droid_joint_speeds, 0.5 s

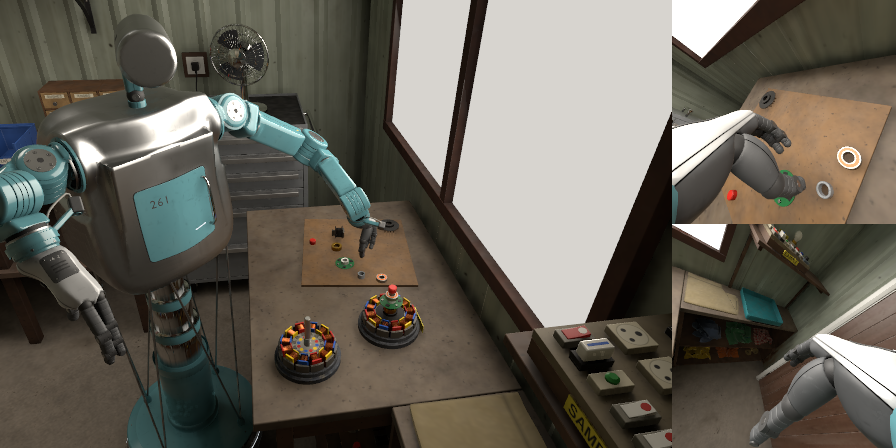R joints 59 65 -20 115 69 -99 31, 451 -374 437, 0 0 -100, 100 0 0, 96, tips 15 -12 123, 21 106 124, 4 106 125. L joints 25 58 -39 98 36 -102 133, 373 466 90, 4 -11 -99, 28 -95 11, 47, tips 15 -16 124, 24 -78 125, 6 -78 125. Torso joints 408. Base. Camera 1038 -567 960, -51 67 -54, 79 62 2

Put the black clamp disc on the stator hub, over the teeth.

[0.00, 0.00, 0.00, 0.00, 0.00, 0.00, 0.00, 0.00, 0.000, 0.000, 0.000, 0.000, 0.000, 0.000, 0.000, 0.000, 0.000, -0.24, 0.31, 0.18, -0.59, 0.14, 0.52, -0.30, 0.51, 0.000, 0.000, 0.000, 0.000, 0.000, 0.000, 0.000, 0.000, 0.000, 0.000, 0.000, 0.000, 0.000]
